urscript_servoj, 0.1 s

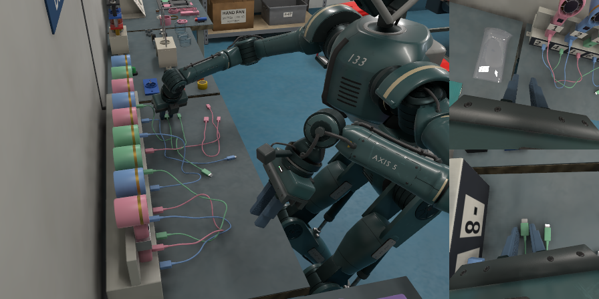R joints 57 46 -64 79 38 -95 103, 545 -416 15, 13 -50 -86, -97 -26 0, 22. L joints 74 84 -59 126 77 -80 42, 436 351 220, 52 0 -86, 0 -100 0, 23. Torso joints 316. Base. Camera 627 926 791, -17 -80 -57, -98 22 -1
servoj([0.9981, 0.8045, -1.1110, 1.3871, 0.6610, -1.6544, 1.7963]) # right
rq_move(203) # right
servoj([1.2860, 1.4584, -1.0217, 2.2025, 1.3405, -1.4001, 0.7349]) # left
rq_move(201) # left
set_torso([0.316])
set_base([0.000, 0.000, 0.0000])

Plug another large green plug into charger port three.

servoj([0.9976, 0.8040, -1.1122, 1.3836, 0.6636, -1.6569, 1.7934]) # right
rq_move(255) # right
servoj([1.2868, 1.4567, -1.0214, 2.2016, 1.3403, -1.4018, 0.7350]) # left
set_base([0.000, 0.000, -0.0003])
